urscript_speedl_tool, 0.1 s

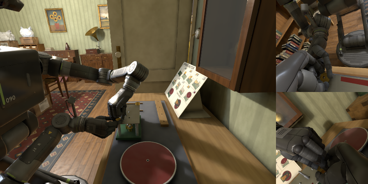R -98 322 523, 72 19 67, 68 0 -73, 6, tips 15 33 123, 17 64 125, 6 45 63, -10 42 56, -22 41 51. L -98 314 521, 0 100 -1, 82 1 58, 11, tips 13 -29 125, 15 -65 126, 6 -44 74, -10 -40 66, -21 -39 60. Base. Camera 431, -1 35 94, 100 3 0

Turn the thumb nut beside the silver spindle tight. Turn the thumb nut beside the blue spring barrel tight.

speedl(in_tool([0.000, 0.000, 0.000, 0.00, 0.00, 0.00]), a=5) # right
rq_move(255) # right
set_thumb([-0.003, -0.040, 0.028]) # right
set_index([-0.009, 0.043, 0.024]) # right
set_middle([0.000, 0.000, 0.000]) # right
set_ring([0.000, 0.000, 0.000]) # right
set_little([0.000, 0.000, 0.000]) # right
speedl(in_tool([0.000, 0.000, 0.000, 0.00, 0.00, 0.00]), a=5) # left
rq_move(255) # left
set_thumb([0.005, 0.015, -0.004]) # left
set_index([0.000, -0.014, 0.000]) # left
set_middle([0.000, 0.000, 0.000]) # left
set_ring([0.000, 0.000, 0.000]) # left
set_little([0.000, 0.000, 0.000]) # left
set_base([0.000, 0.000, 0.00])
